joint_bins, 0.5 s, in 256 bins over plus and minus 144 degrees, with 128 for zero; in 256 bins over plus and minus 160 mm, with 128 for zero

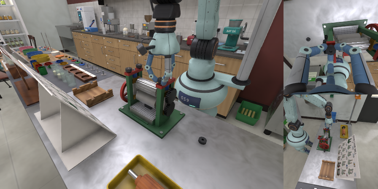R joints -5 2 105 -1 62 130, 401 37 228, -1 0 -100, -57 -82 0, 22, tips 0 -19 146, 17 10 146, -17 9 146. Torso joints 208. Base. Camera 751 278 424, -61 -59 -52, -69 72 -1

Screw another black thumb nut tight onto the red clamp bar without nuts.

128 128 128 128 128 158 59 128 115 132 139 135 133 116 135 132 128 128 128 128
